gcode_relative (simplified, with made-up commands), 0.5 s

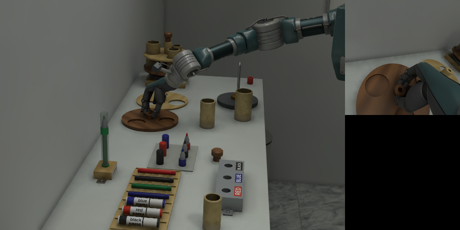R 670 200 29, 10 25 -96, 92 -38 0, 22, tips 15 25 124, 24 63 126, 7 62 125, -10 40 63, -21 39 57. Base. Camera -294 1729 723, 46 -81 -36, -86 -50 2

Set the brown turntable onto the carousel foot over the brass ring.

G91 G1 X-0.8 Y-1.3 Z58.3 A0.1 B-0.1 C1.7 S7.3
M100 (thumb) 0.4 1.0 -0.2
M100 (index) 0.1 -1.0 -0.1
M100 (ring) 0.1 0.0 -4.5
M100 (little) -0.4 1.1 -2.5
